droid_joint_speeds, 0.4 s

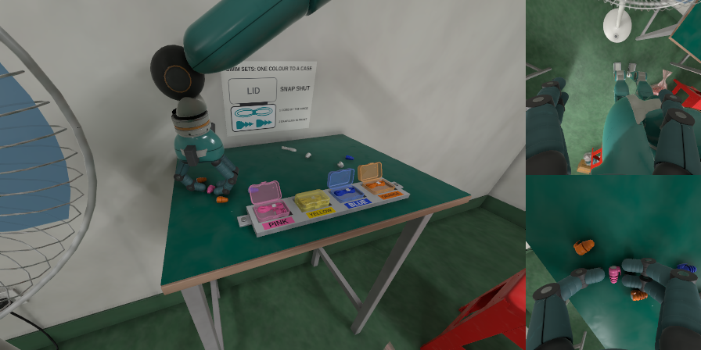R joints 92 54 -103 93 83 -62 -161, 497 -226 0, 8 -12 -99, -74 -67 2, 21, tips 0 -20 130, 12 19 131, -12 18 130. L joints 152 79 -109 138 -50 76 -15, 258 169 317, 0 0 -100, 0 -100 0, 126, tips 0 75 145, 12 -74 147, -12 -74 147. Torso joints 473. Base. Head -45 31. Camera 171 -64 248, 61 -61 -51, -71 -71 0

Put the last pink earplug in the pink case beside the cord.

[0.02, 0.01, 0.01, 0.02, 0.01, -0.03, 0.07, 0.93, 0.000, 0.017, 0.000, 0.000, -0.017, 0.000, 0.000, -0.015, -0.001, 0.00, 0.00, 0.00, 0.00, 0.00, 0.00, 0.00, 0.00, 0.000, 0.000, 0.000, 0.000, 0.000, 0.000, 0.000, 0.000, 0.000, 0.000, 0.000, 0.000, 0.000, 0.00, 0.00]
